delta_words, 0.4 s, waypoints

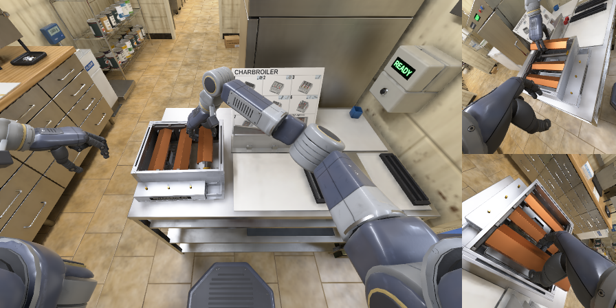R -94 481 462, 24 96 16, -97 24 0, 51, tips 15 18 124, 24 84 125, 7 84 125, -11 43 56, -22 42 51. L -401 410 293, 1 100 -1, -65 0 -76, 56, tips 15 -11 125, 24 -82 125, 6 -82 125, -10 -40 66, -21 -39 60. Base. Head 0 52. Camera 648, 0 79 61, 100 0 0

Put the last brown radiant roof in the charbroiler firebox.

R right 1 down 17 tipaway 0 close 15t501519496i499490499m499489498r500500500l501499501 L right 0 close 1t500500500i500501500m500500500r500500500l500500500 B500500500
